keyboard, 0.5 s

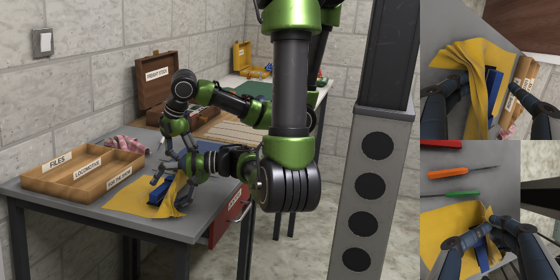R -50 497 1222, 32 94 -13, 86 -34 -38, 0, tips 0 -5 142, 12 7 144, -12 6 144. L -95 535 1095, -70 71 9, -70 -71 9, 63, tips 0 41 145, 12 -39 147, -12 -40 147. Base. Camera 1381, 2 33 94, 100 -5 0

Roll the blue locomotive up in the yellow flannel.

L> d3 f2 s1 x19 thumb 0 -8 0 index 0 7 0 middle 0 7 0
